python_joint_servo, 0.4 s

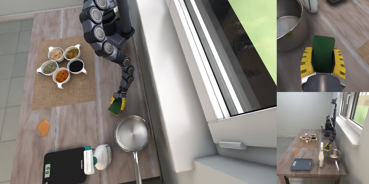R joints -71 17 29 32 30 -25 154, 320 296 65, 75 8 -65, 11 -99 0, 48. Camera 389 504 775, -26 -21 -94, -58 81 -2
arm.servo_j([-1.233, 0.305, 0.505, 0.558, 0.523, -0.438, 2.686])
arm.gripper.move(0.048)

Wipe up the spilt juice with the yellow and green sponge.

arm.servo_j([-1.126, 0.307, 0.508, 0.498, 0.548, -0.389, 2.579])
arm.gripper.move(0.044)
